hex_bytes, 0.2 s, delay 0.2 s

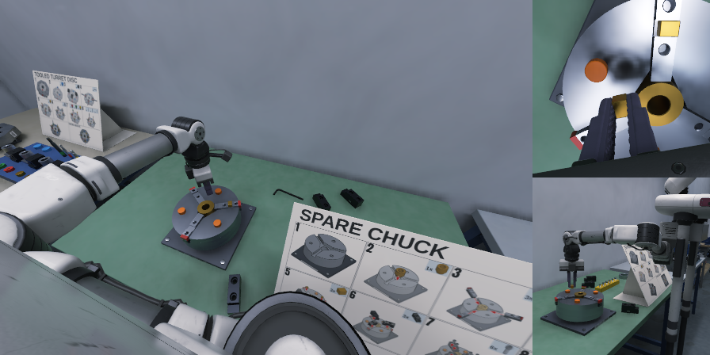R -199 456 412, 1 100 0, 39 0 -92, 13. Base. Camera 614, 0 70 72, 100 0 0

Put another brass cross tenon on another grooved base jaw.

7A678480F814809752FFF800800800
